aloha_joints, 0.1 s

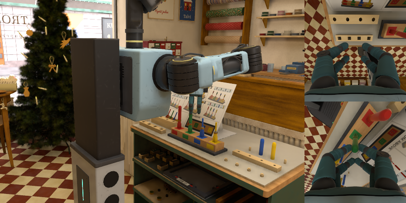R joints 99 13 -99 97 -82 82 -137, 410 26 159, 0 0 -100, 77 64 0, 10, tips 18 -14 130, 19 13 130, -19 6 127, -19 -7 127. L joints 117 77 -111 128 -82 90 -40, 370 282 194, 0 -1 -100, 0 -100 1, 30, tips 18 23 131, 19 -23 131, -19 -23 131, -19 23 131. Torso joints 690. Base. Camera -482 -801 481, 59 77 -23, 79 -61 1
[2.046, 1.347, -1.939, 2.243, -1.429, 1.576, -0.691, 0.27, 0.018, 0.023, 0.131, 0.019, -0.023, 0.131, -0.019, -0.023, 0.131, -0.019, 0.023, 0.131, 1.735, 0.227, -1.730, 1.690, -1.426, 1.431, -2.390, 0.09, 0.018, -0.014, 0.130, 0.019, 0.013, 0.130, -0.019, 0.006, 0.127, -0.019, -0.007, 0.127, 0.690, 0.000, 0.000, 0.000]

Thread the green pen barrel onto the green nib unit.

[2.046, 1.347, -1.939, 2.242, -1.429, 1.577, -0.691, 0.27, 0.018, 0.024, 0.131, 0.019, -0.023, 0.131, -0.019, -0.022, 0.131, -0.019, 0.023, 0.131, 1.761, 0.248, -1.752, 1.746, -1.410, 1.408, -1.707, 0.00, 0.018, -0.007, 0.127, 0.019, 0.002, 0.125, -0.019, 0.003, 0.126, -0.019, -0.005, 0.126, 0.690, 0.000, 0.000, 0.000]
